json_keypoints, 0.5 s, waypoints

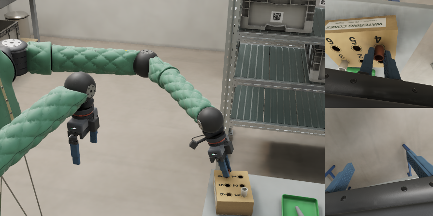R 608 -206 279, 0 0 -100, 0 100 0, 110. L 1002 83 80, 34 -2 -94, 7 100 0, 21. Camera 1156 -1244 1058, -25 84 -48, 96 29 1
{"right": {"points": [608.3, -205.6, 399.2, 608.1, -270.6, 279.2, 608.2, -140.6, 279.2]}, "left": {"points": [961.0, 85.5, 192.4, 1003.7, 103.0, 79.8, 1000.9, 62.5, 79.7]}}

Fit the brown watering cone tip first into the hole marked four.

{"right": {"points": [608.2, -205.4, 399.2, 608.0, -270.5, 279.2, 608.1, -140.5, 279.2]}, "left": {"points": [960.8, 85.4, 190.1, 1004.5, 115.4, 77.6, 1000.0, 50.0, 77.5]}}
